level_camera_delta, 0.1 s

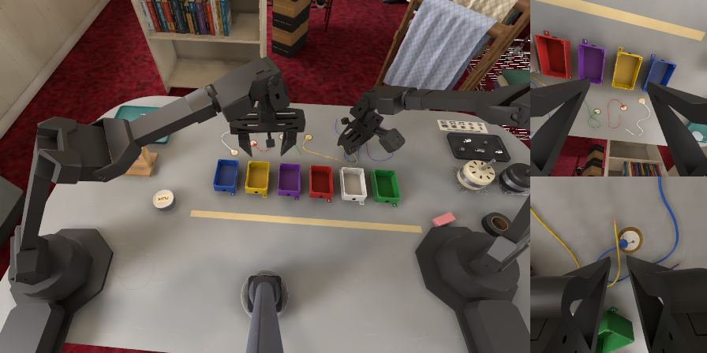R 261 642 497, 3 100 -1, 73 -1 68, 19. L 3 489 379, -1 100 -1, -100 -1 -6, 66. Camera 1504, 0 85 53, 100 0 0

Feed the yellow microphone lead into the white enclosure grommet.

R498500498499500501493 L500500500500500500500
